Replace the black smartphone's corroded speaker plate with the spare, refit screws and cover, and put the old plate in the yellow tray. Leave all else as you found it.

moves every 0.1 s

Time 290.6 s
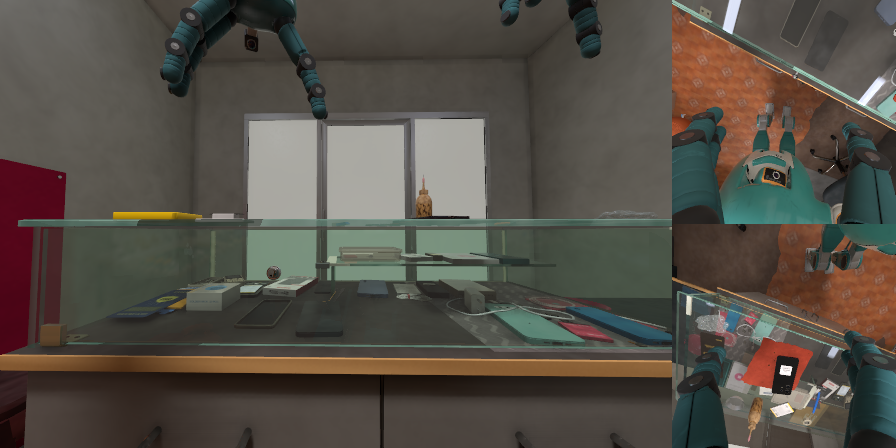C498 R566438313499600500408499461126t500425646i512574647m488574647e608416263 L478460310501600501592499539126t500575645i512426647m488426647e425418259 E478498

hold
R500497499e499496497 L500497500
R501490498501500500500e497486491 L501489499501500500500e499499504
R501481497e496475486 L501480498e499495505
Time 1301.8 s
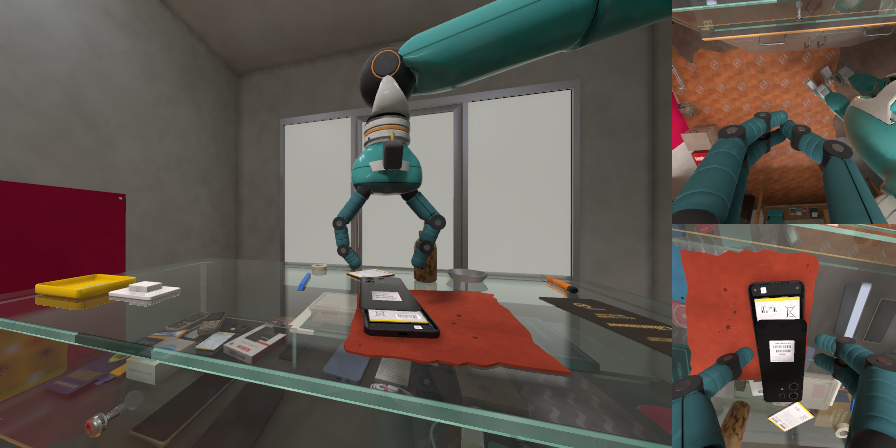C500 R516511321500600500400500506065t500458641i512540642m488541642e586438298 L421474260500600500593500463000t500504645i512496646m488496646e382444202 E478500

hold
hold
R502508512500501500500
R505516524500502500500
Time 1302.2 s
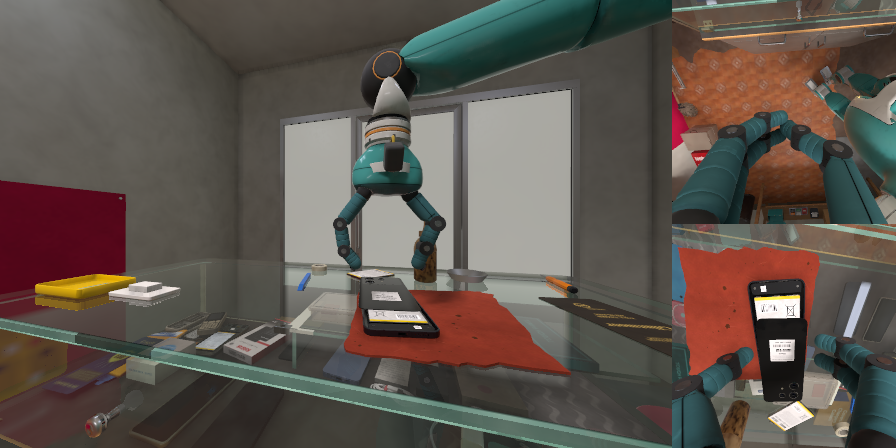C500 R516512323500600500400500507065t500458641i512540642m488541642e586439298 L421474260500600500593500463000t500504645i512496646m488496646e383444202 E478500

R506519529500502500500
R505518528
R504516522500501500500
R503514515
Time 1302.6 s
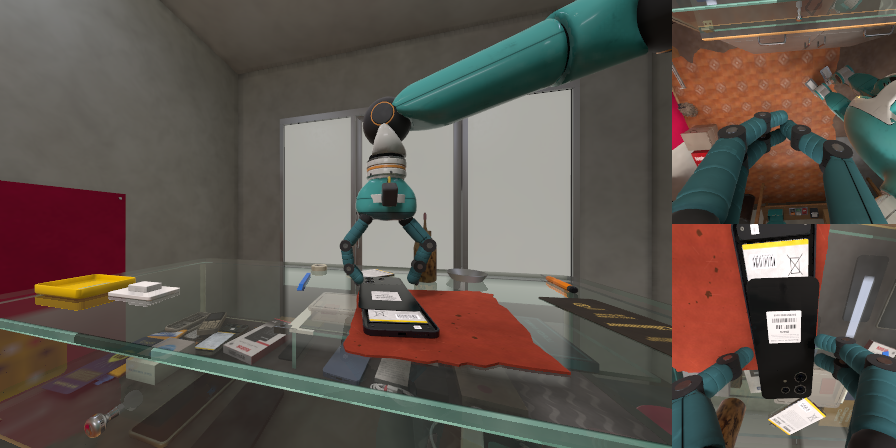C500 R518520334500600499400500509065t500458641i512540642m488541642e584444301 L421474260500600500593500463000t500504645i512496646m488496646e382444202 E478500

R502511508501501500500
R501509503e498500501
R500506500
Rt500501500i500501501
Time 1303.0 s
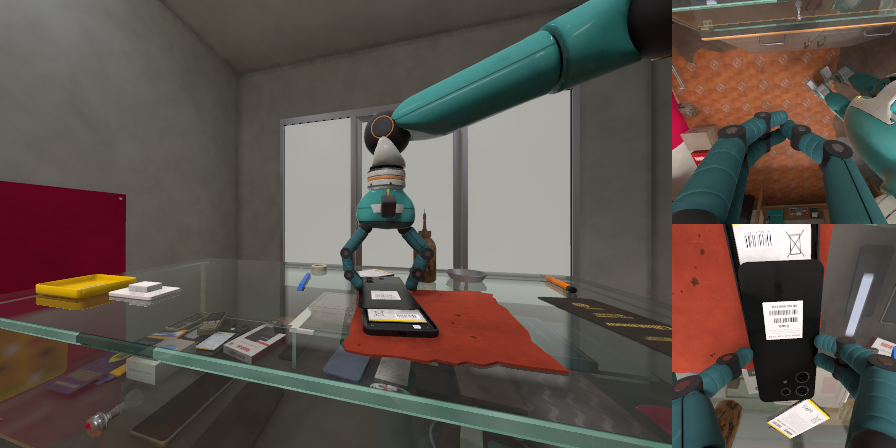C500 R518522337499600500400499510065t500458641i512539641m488541642e583445302 L421474260500600500593500463000t500504645i512496646m488496646e382444202 E478500

hold
hold
R501503499
R501502499i500502502
Ri500502502
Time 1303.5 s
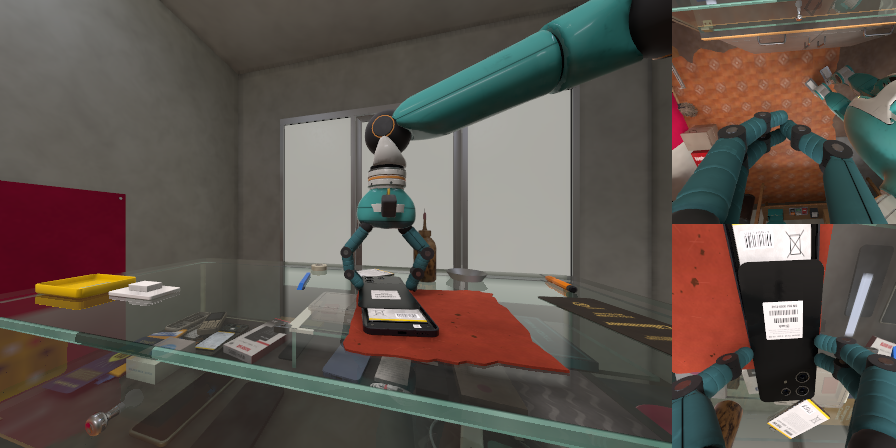C500 R518522337499600500400499510065t500458641i512540641m488541642e584445302 L421474260500600500593500463000t500504645i512496646m488496646e382444202 E478500

Rt500501500i500502502
hold
Rt500501500
Ri500502501
Rt500501500
R500502500
Ri500503501
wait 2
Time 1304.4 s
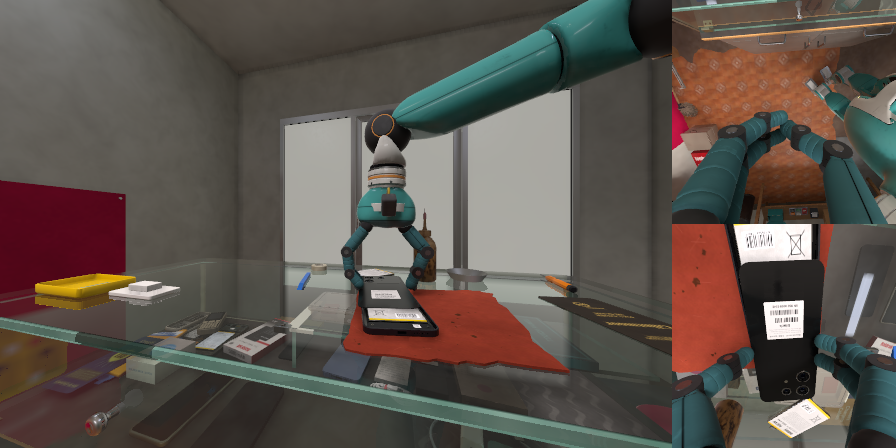C500 R518522337499600500400499510065t500459641i512540642m488541642e584445302 L421474260500600500593500463000t500504645i512496646m488496646e382444202 E478500

Rt500504495i500496494m500494493
Rt500505493
Ri500495493m500496494
hold
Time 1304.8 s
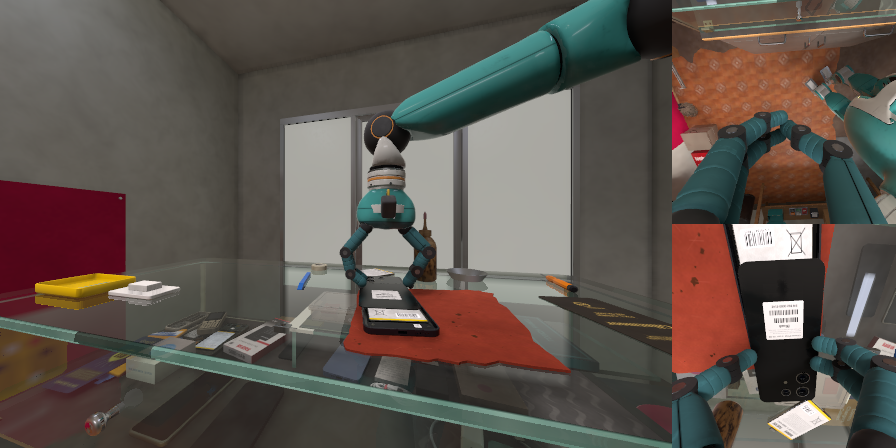C500 R518522337500600500400500510054t500463635i512536636m488535635e583445302 L421474260500600500593500463000t500504645i512496646m488496646e382443202 E478500

hold
Rt500500503i500499500m500499499
Rt500502503i500497499m500497499
Rt500501499i500501500m500501500
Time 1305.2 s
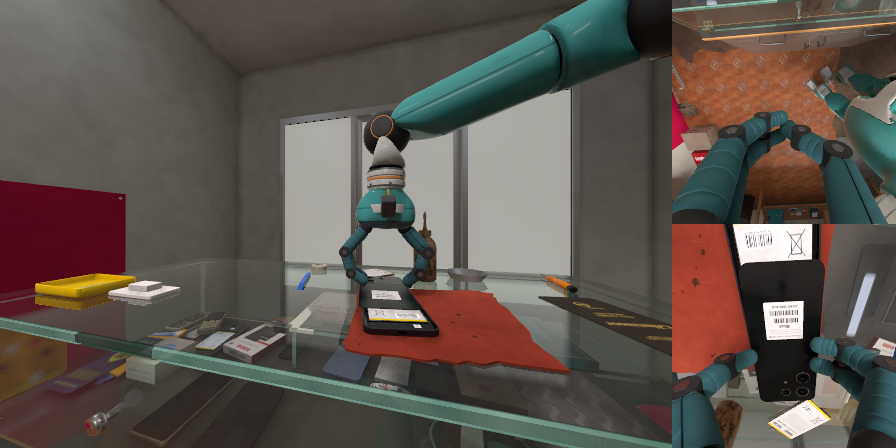C500 R518522336500600500400500510052t500464636i512534634m488534634e583445302 L421474260500600500593500463000t500504645i512496646m488496646e382443202 E478500

Ri500501500m500501500
hold
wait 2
R500499500
R500498500
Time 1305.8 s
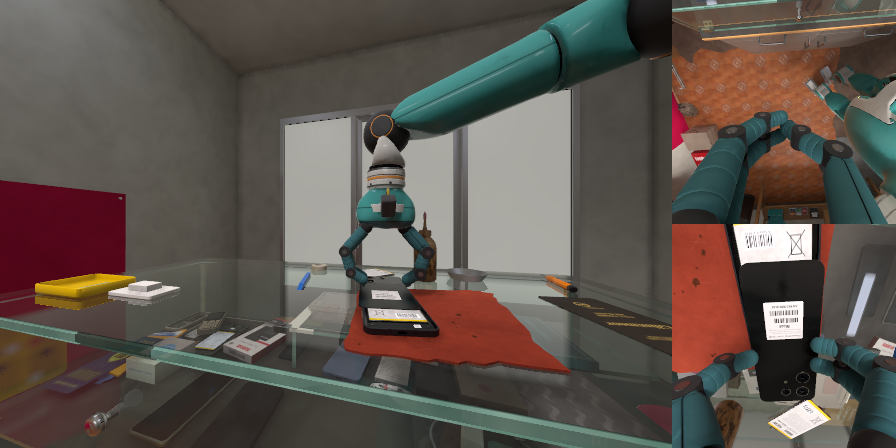C500 R518522336500600500400500510052t500465633i512534634m488534634e583445302 L421474260500600500593500463000t500504645i512496646m488496646e382444202 E478500

R500497500
R500497500
hold
hold
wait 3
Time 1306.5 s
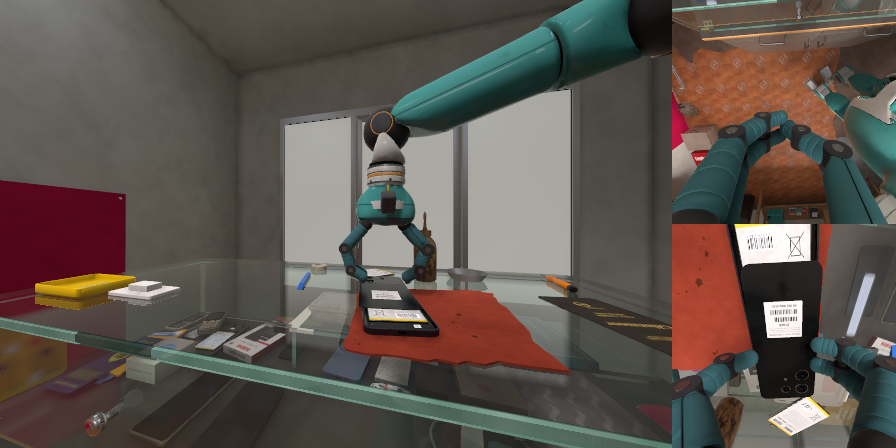C500 R518521336500600500400500510052t500465633i512534634m488534634e583444302 L421474260500600500593500463000t500504645i512496646m488496646e382444202 E478500

R499498500500500499500t500496505i500507509m500507509
R498496500499500498500t500493508
hold
R499499500500500499500
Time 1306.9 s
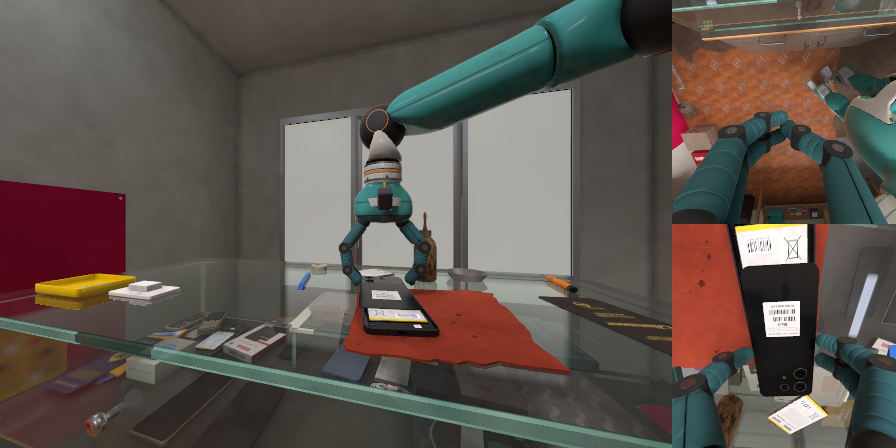C500 R518520336502600499400502510066t500458641i512542643m488542642e582444302 L421474260500600500593500463000t500504645i512496646m488496646e382444202 E478500

hold
hold
hold
hold
